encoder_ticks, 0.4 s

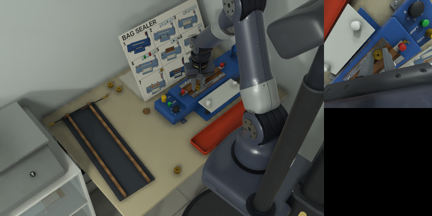R joints 21 38 104 0 38 -166, 421 -137 103, 0 0 -100, 58 82 0, 23. Torso joints 532. Base. Camera -176 714 1185, 44 -47 -76, -73 -68 0
2286,2486,3229,2049,2476,162,23,532,0,0,2048

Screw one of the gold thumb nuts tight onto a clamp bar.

2286,2499,3228,2049,2463,162,0,532,0,0,2048
